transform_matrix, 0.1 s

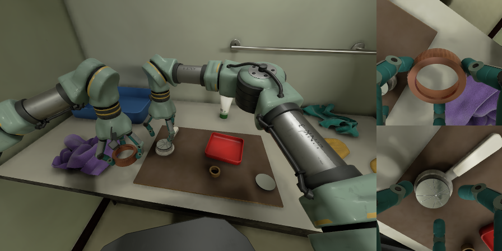R 580 -17 915, 1 0 -100, -14 -99 -1, 65, tips 0 -47 146, 32 18 145, -32 19 145. L 481 119 932, -1 0 -100, -66 75 1, 69, tips 0 40 146, 38 -23 146, -37 -21 146. Base. Camera 112 -16 1296, 78 -16 -60, -20 -98 0
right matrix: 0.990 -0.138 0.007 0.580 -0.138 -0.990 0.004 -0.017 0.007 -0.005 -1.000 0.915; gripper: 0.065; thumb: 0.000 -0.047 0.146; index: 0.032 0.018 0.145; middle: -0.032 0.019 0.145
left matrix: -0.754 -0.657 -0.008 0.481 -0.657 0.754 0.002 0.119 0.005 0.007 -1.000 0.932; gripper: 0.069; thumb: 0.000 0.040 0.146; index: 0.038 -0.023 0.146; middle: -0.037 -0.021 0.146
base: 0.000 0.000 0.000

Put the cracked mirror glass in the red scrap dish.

right matrix: 0.991 -0.137 0.006 0.567 -0.137 -0.991 -0.005 -0.010 0.007 0.004 -1.000 0.900; gripper: 0.082; thumb: 0.000 -0.050 0.147; index: 0.043 0.025 0.146; middle: -0.042 0.024 0.147
left matrix: -0.754 -0.657 -0.008 0.481 -0.657 0.754 0.002 0.119 0.005 0.006 -1.000 0.932; gripper: 0.055; thumb: 0.000 0.006 0.132; index: -0.006 0.002 0.123; middle: 0.006 0.002 0.123
